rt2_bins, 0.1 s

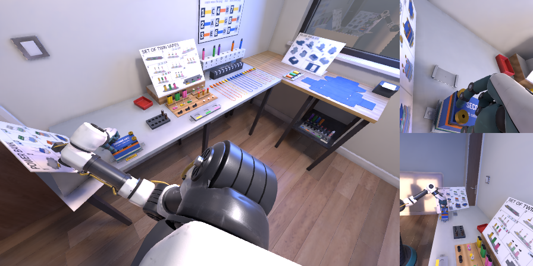R 534 -302 104, 0 -4 -100, 71 -70 3, 10, tips 2 29 125, 28 63 126, 6 44 71, -10 42 63, -21 41 56. Base. Head -69 47. Camera 38 -77 647, 22 -63 -74, -93 -36 3

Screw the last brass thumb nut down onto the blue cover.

0 128 128 128 128 128 128 255 132 132 128 125 124 127 128 128 128 128 128 128 128 128 128 128 128 128 128 128
